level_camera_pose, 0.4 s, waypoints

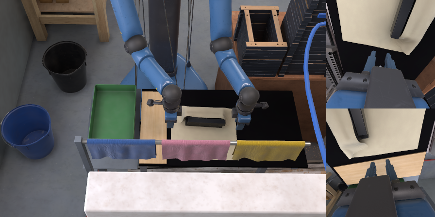R 48 1465 843, 0 100 0, -1 0 -100, 30. L 352 1466 834, 0 100 0, 1 0 100, 30. Base. Camera 1542, 1 85 53, 100 -1 0
R512866461500600500499500400030 L588867459500600500501500600030 B500500500

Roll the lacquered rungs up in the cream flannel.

L560870455500599512499488599030
